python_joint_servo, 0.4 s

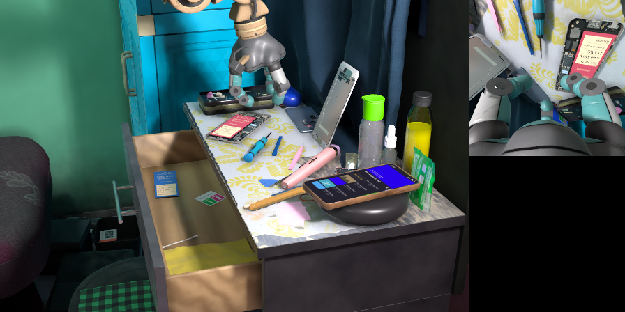R joints -56 69 116 -2 79 -111, 476 642 827, 14 14 -98, -97 23 -11, 48, tips 0 -35 120, 30 17 119, -30 17 119. Torso joints 62. Camera 1159 -273 1224, -58 70 -42, 77 63 -3
arm.servo_j([-0.975, 1.198, 2.032, -0.039, 1.377, -1.936])
arm.gripper.move(0.048)
arm.move_thumb(0.000, -0.035, 0.120)
arm.move_index(0.030, 0.017, 0.119)
arm.move_middle(-0.030, 0.017, 0.119)
torso.move(0.062)

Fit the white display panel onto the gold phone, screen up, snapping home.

arm.servo_j([-0.881, 1.123, 2.074, 0.004, 1.091, -2.096])
arm.gripper.move(0.082)
arm.move_thumb(0.000, -0.053, 0.120)
arm.move_index(0.046, 0.027, 0.119)
arm.move_middle(-0.046, 0.027, 0.120)
